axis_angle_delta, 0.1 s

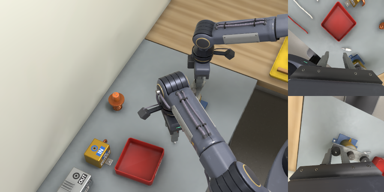R 474 -288 115, 1 1 -100, -26 97 1, 27. L 504 -35 164, 0 0 -100, 55 -83 0, 46. Camera 349 628 1291, 20 -55 -81, -95 -30 -3

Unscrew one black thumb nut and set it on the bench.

right position: -0.3 -0.2 0.5; rotation: -0.03 -0.01 1.00 29.5; gripper: 0.0
left position: -0.1 0.1 0.0; rotation: -0.02 0.00 -1.00 27.5
